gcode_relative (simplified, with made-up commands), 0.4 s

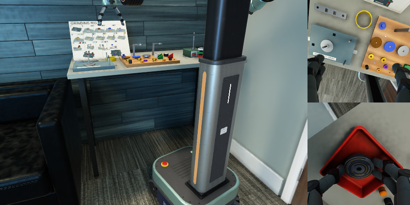R 294 -497 873, 9 -8 -99, 65 76 0, 50, tips 0 -34 145, 12 34 146, -12 33 147. L 563 239 1105, 0 0 -100, 0 -100 0, 126, tips 0 75 145, 12 -74 147, -12 -74 147. Base. Camera -677 709 1124, 78 -49 -39, -53 -85 -1

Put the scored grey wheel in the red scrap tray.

T1 G91 G1 X0.4 Y0.6 Z-0.7 A0.0 B0.0 C0.0 S59.3
T1 M100 (thumb) 0.0 -8.2 1.0
T1 M100 (index) 0.0 8.7 1.0
T1 M100 (middle) 0.0 8.7 1.0
